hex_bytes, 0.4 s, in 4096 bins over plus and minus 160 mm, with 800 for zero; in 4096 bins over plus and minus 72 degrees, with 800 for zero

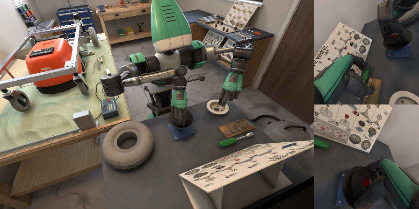R 88 569 513, 1 100 0, -12 0 -99, 96, tips 14 -9 124, 21 103 125, 4 101 126, -13 98 122, -28 96 107. L 294 506 545, 0 100 -1, 50 1 87, 44, tips 16 -17 124, 23 -76 125, 6 -76 125, -10 -40 66, -22 -39 59. Base. Camera 690, -5 69 73, 100 7 0

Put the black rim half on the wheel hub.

80181C8467E780E80127C800800800800800800800800800800800800800800800800800800800800800898800800800800800800800800800800800800800800800800800800
